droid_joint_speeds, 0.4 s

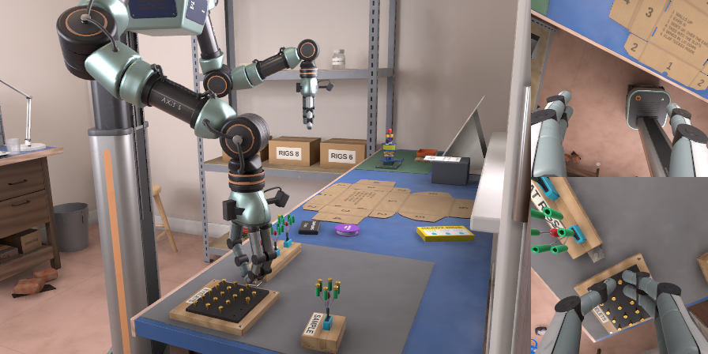R joints -19 47 79 50 -64 39, 297 -536 50, 0 0 -100, 67 -74 0, 8, tips 0 -13 145, 12 12 146, -12 12 147. L joints 3 18 110 19 -111 96, 420 312 209, 0 0 -100, 0 -100 0, 126, tips 0 75 145, 12 -74 147, -12 -74 147. Torso joints 830. Base. Camera 383 -1301 389, -7 97 -22, 100 6 -3

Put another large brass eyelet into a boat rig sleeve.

[0.07, -0.09, -0.13, -0.07, 0.02, -0.09, 0.93, 0.000, 0.000, 0.000, 0.000, 0.000, 0.000, 0.000, 0.000, 0.000, 0.00, 0.00, 0.00, 0.00, 0.00, 0.00, 0.00, 0.000, 0.000, 0.000, 0.000, 0.000, 0.000, 0.000, 0.000, 0.000, 0.000, 0.000, 0.000, 0.000]
